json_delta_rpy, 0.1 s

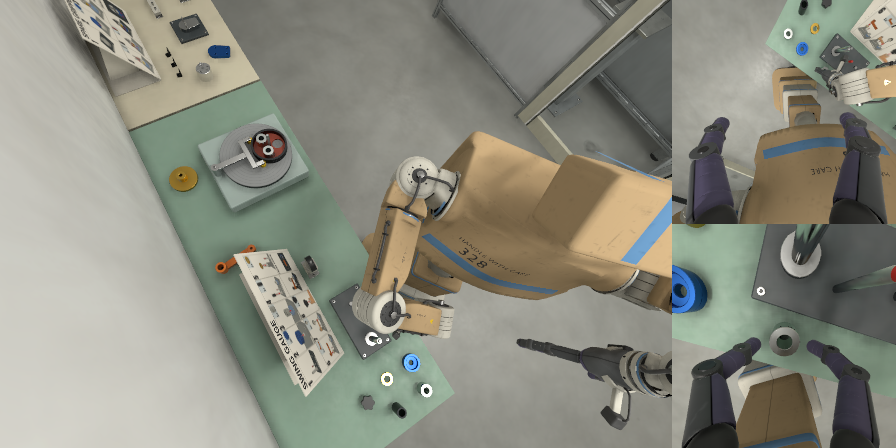R 270 -93 57, 13 -5 -99, -35 -94 0, 54, tips 0 -35 146, 0 35 147. L 262 113 531, 0 0 -100, 0 -100 0, 126, tips 0 75 146, 0 -74 147. Base. Camera 394 -377 1144, -31 -3 -95, -40 91 10

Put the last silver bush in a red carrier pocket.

{"right": {"position": {"x": 0.2, "y": 0.4, "z": -6.4}, "grip": 0.36, "thumb": {"thumb_x": 0.0, "thumb_y": 2.5, "thumb_z": 0.0}, "index": {"index_x": 0.0, "index_y": -3.0, "index_z": 0.0}}}
